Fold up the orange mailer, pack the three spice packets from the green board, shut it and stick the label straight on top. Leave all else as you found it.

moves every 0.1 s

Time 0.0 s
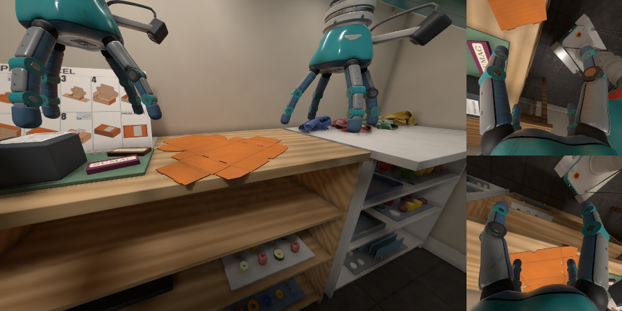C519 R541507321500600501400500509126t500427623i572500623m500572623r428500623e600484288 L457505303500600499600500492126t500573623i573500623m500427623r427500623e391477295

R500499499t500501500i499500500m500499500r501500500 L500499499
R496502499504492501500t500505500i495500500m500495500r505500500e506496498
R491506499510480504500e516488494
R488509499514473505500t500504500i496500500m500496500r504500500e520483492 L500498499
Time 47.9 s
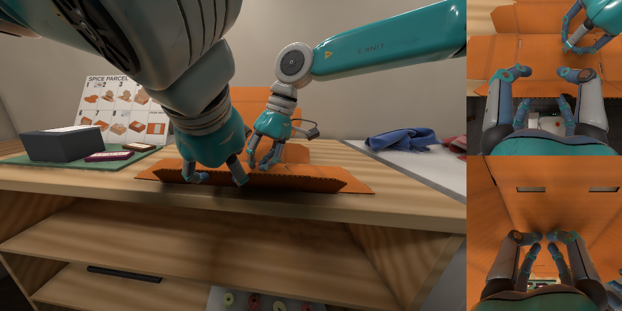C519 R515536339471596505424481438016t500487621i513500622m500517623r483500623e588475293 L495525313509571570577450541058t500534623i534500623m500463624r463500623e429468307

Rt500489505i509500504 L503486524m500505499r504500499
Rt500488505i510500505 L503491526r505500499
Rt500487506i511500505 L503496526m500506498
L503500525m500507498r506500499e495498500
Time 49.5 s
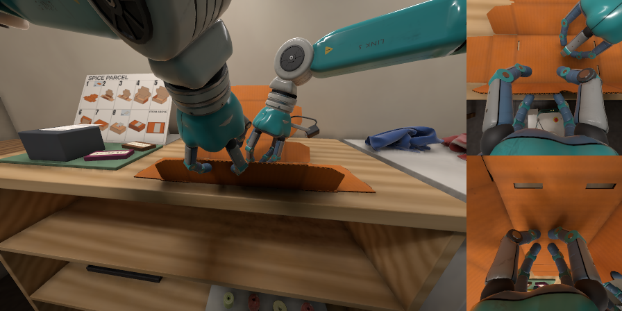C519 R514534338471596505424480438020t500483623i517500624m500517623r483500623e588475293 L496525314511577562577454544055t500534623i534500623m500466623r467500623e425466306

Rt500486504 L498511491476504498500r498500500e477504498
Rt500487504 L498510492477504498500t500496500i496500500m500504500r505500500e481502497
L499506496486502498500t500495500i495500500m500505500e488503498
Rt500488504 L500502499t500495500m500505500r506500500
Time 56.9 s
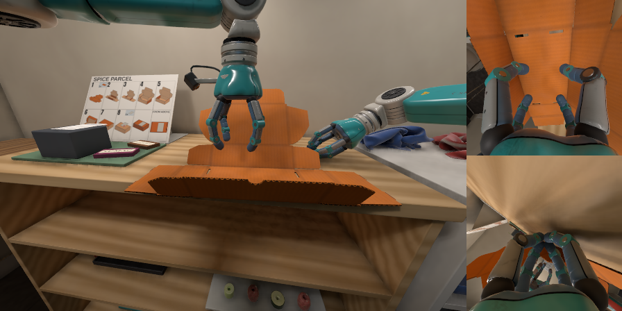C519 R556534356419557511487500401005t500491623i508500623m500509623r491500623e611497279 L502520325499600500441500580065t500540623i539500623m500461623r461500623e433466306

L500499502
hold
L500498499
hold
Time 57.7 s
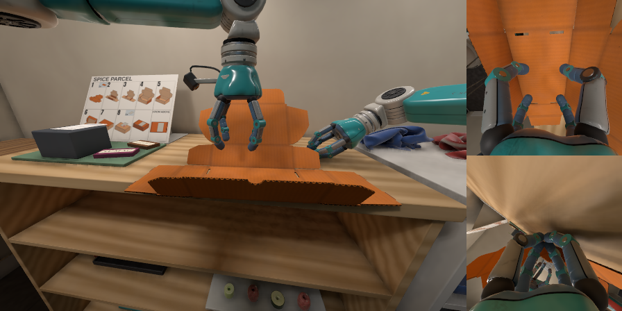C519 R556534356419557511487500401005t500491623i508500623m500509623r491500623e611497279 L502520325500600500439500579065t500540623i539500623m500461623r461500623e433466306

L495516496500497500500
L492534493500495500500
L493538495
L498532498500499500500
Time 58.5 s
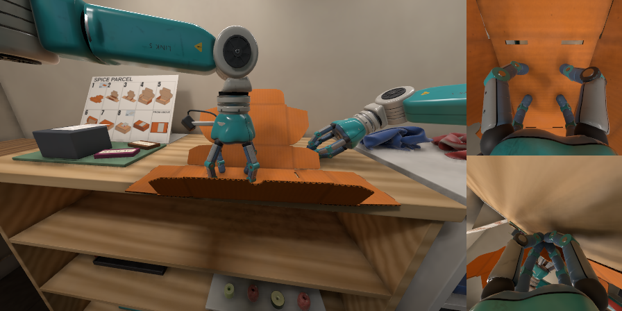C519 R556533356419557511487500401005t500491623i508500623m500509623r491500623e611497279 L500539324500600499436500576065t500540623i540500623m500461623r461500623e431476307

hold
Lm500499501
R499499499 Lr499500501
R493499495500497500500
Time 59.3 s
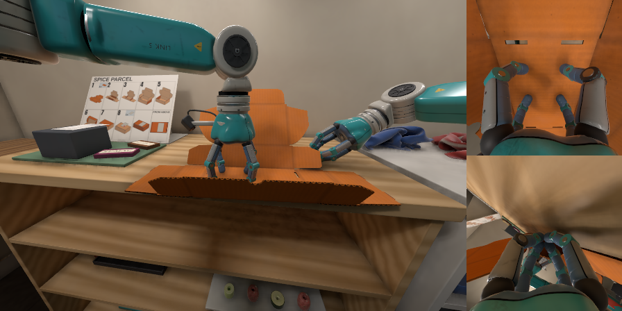C519 R553532346420559508491501400005t500491623i508500623m500509623r491500623e617497274 L500538324500600499436501576065t500540623i540500623m500461623r461500623e431476307

R494487470501501497500
R487487474501501496500 Li499500501
R483489479502501496500
R478492485505502496500 Lr497500501
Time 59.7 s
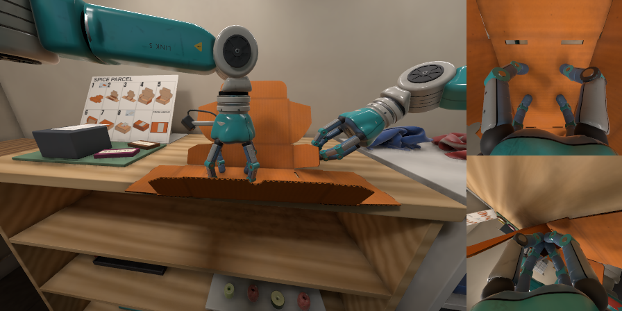C519 R548528336424563512489505401005t500491623i509500623m500509623r492500623e626493268 L500538324500600499436501576065t500540623i540500623m500461623r461500623e431476307

R476495489507503495500
R476496493509504493500 Lm500497501
R478497498510505492500r499500501 Li499500501
R480498501511506492500
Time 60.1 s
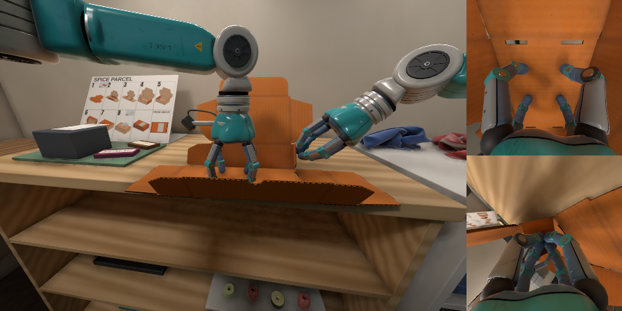C519 R538527334432568526484520403005t500491623i509500623m500509623r492500623e626488269 L500538324500600499436500576065t500540623i540500623m500461623r461500623e431476307

R482499503511506492500
R490499502508504495500 Lr496500501
R499499501502501499500
R513499499492496505500e504511494 Lm500497502
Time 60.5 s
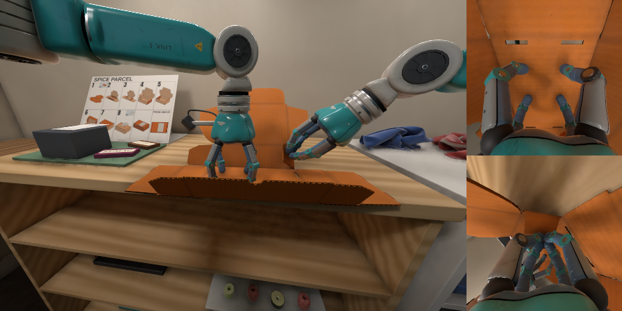C519 R535527335436570533481528406005t500491623i509500623m500509623r491500624e625485271 L500538324500600499435500576065t500540623i540500623m500461623r461500623e431476307

R524499498484492511500r500500499e506520489
R531499502485492512500 Li499500501m500496501
R533499504489494508500 Lm500496501
R527500490495497502500
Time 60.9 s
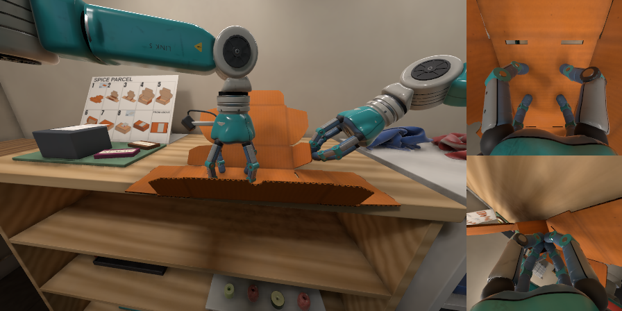C519 R548527334425565513489506401005t500491623i509500623m500509623r491500623e627492267 L500538324500600499436501576065t500540623i540500623m500461623r460500623e431476307

R520498472500500497500
R514495456503502493500
R510493447504502492500 Lm500495501
R505492442503502492500
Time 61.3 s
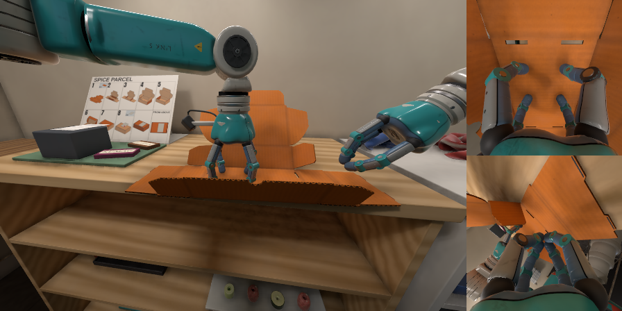C519 R554526315432571518487512402005t500491623i509500623m500509623r491500623e638485253 L500538324500600499436501576065t500540623i540500623m500461623r460500623e431476307

R499494442503502492500
R491500444503502492500 Lr496500500
R483508448503502491500
R479515465503502492500 Lm500495500
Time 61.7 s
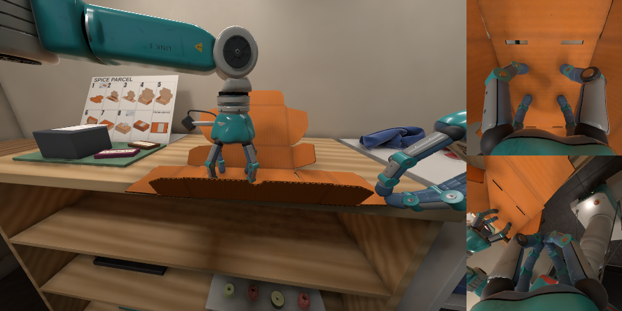C519 R549528292442578524486519403005t500491623i509500623m500509623r491500623e643476243 L500539324500600499435501576065t500540623i540500623m500461623r458500623e431476307

R479518484502501494500 Lr498500500
R491511504500500498500 Lm500494500r499500500
R503500518500500502500
R506492529499499505500 Lr500500501
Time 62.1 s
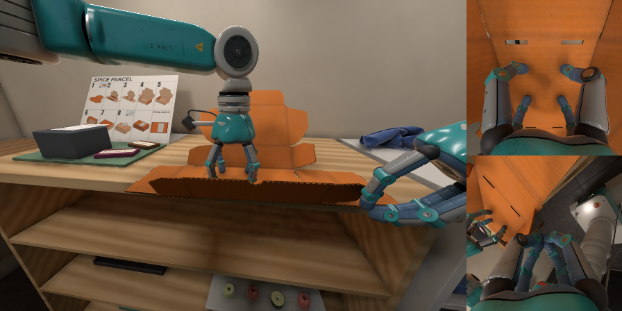C519 R547532295443578525485520403005t500491623i509500623m500509623r491500623e641481248 L500539324499600499435500576068t500540623i540500623m500459623r458500623e431476307

R503491533499498507500
R497492532499498508500 Lm500497500r501500500
R492493526497499508500 Lm500498501
R486494521494498508500 Li498500500m500499501r501500500
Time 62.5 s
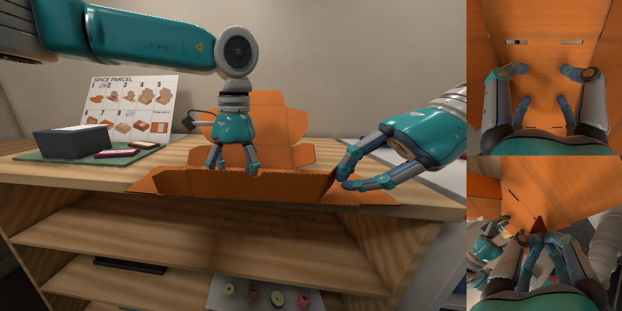C519 R544529307434572520486514402005t500491623i509500623m500509623r491500623e639484252 L500539324499600499435500576069t500540623i540500623m500457623r458500623e431476307

R482496517492496508500r500500501 Lm500500501
R479498512490495507500 Lr502500500
R479498507489495505500e483509523 Lm500501501
R480497503488495502500
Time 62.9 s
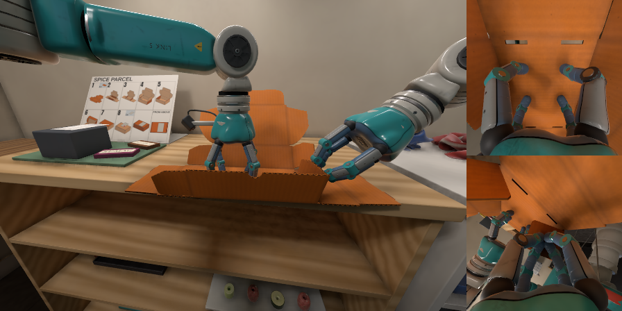C519 R536528311427568504493498400005t500491623i509500623m500509623r492500623e632489261 L500538324500600499435501576069t500540623i540500623m500458623r459500623e431476307

R483498500488495499500 Lm500502501r503500501
R490499499493497499500
R499499499499500500500 Lm500503501
R512500499508504501500 Lr504500500
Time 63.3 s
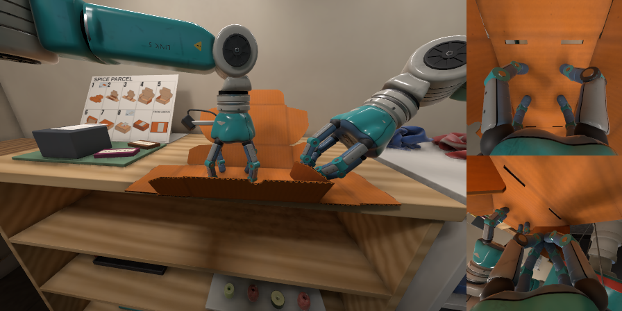C519 R533527311427568497496491400005t500491623i509500623m500509623r491500624e628490267 L500538324500600499436501576068t500540623i540500623m500458623r459500624e431476307

R523500498516507500500 Lm500504501
R529499491516507496500 Lm500504500
R528499486512505493500 L499506499m500505500
R518499490507503494500
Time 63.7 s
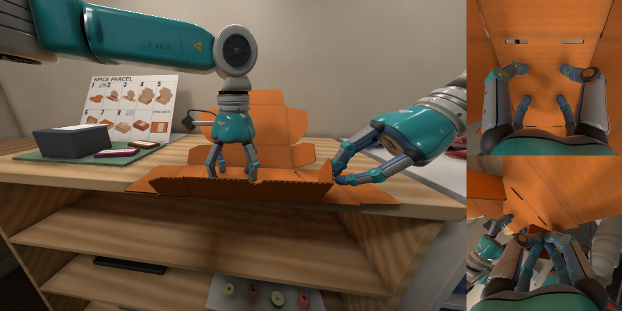C519 R545528307432571518487513402005t500491623i509500623m500509623r491500624e637484254 L500538324501600499436501577068t500540623i540500623m500458623r460500623e431476307

Li497500501m500505500
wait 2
Lm500506500
hold
R500499501
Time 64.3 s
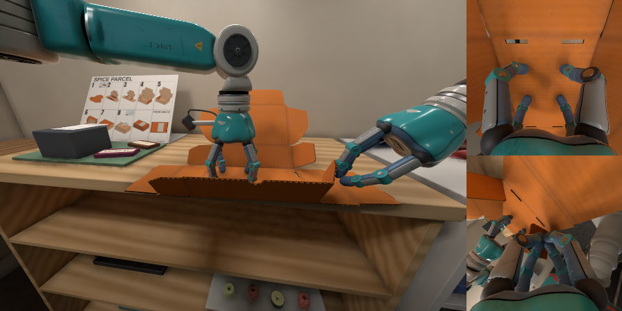C519 R545528307433572519487514402005t500491623i509500623m500509623r491500624e638483253 L500538324500600499436501577067t500540623i540500623m500459623r460500623e431476307

R500500501 Lr503500499
hold
Li498500500m500506499
Lm500507499r499500500
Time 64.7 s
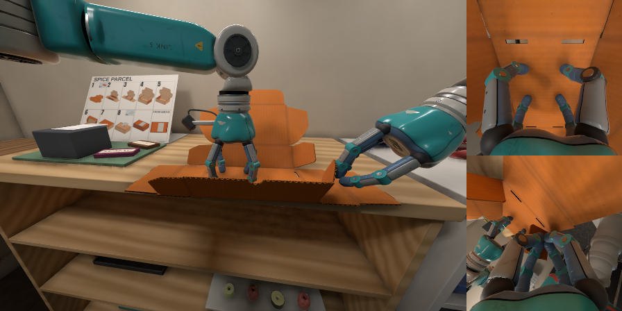C519 R545528308433572519487514402005t500491623i509500623m500509623r491500624e638483253 L500538324500600499436501576066t500540623i539500623m500460623r463500622e431476307

Lr498500501
Re500493501 Li498500501r497500501
Re499484503 Lm500504500
R500498500e499476504 Lm500502501r497500501
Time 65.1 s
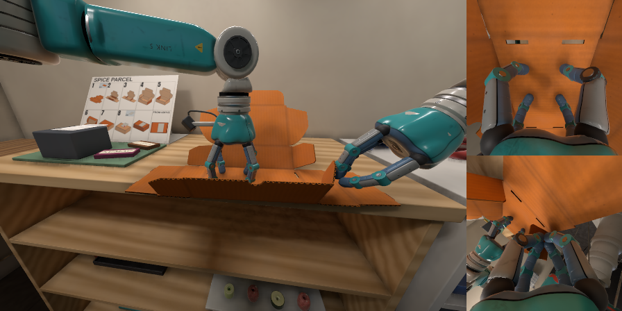C519 R545529307433572519487514402005t500491623i509500623m500509623r491500624e638481253 L500539324500600499436500577062t500540623i539500623m500465622r462500623e431476307

Re499474504 Li499500501m500500501r496500501
Re497476504 Lm500499501e499500500
Re497478505 Lm500498501r495500501
Re496478504 Lm500497501e501502500
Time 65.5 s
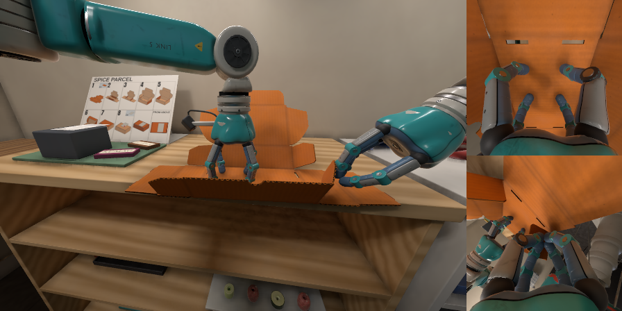C519 R545528307433572519487514402005t500491623i509500623m500509623r491500624e637470256 L500538324500600499436500576062t500540623i539500623m500465623r462500623e431475307

Re494479505 Lm500496501r495500501
Re495479504 Li500500501r495500501
R500498500500500500500e493480505 Lm500495501r494500501
Re494480504 Lm500494501
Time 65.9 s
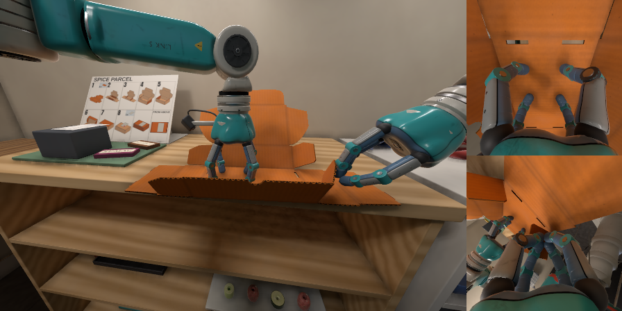C519 R545528307433572519487514402005t500491623i509500623m500509623r491500624e634461257 L500538324500600499435500576062t500540623i539500623m500464623r462500623e431475307

Re494483504 Lm500493501r494500501
R500499501e494488504 Lm500492501r494500501
Lm500492501
Li501500501m500492501r493500501
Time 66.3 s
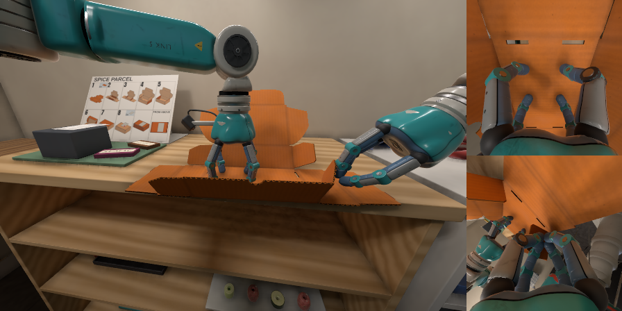C519 R545528308433572519487514402005t500491623i509500623m500509623r491500624e632456259 L500538324500600499435500576065t500540623i539500623m500461623r461500623e431475307

hold
Lm500493501
R500499500500501500500t500497500i503500500m500503500r497500500 Lm500493501
R503500498500504501500t500489500i512500500m500511500r488500500 Lm500493501
R505500496500507501500t500481500i520500500m500519500r480500500
